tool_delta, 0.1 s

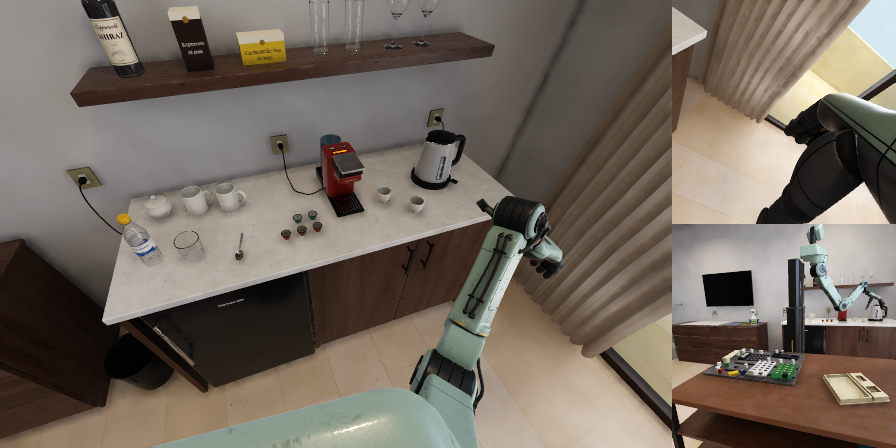R 459 610 434, 0 100 0, 98 0 22, 115, tips 19 -13 148, 27 125 149, 5 126 150, -16 126 145. Base. Head 77 46. Camera 1706, 0 72 70, 100 0 0

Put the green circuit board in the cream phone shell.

R499499499500500500500 B504500500 E500500
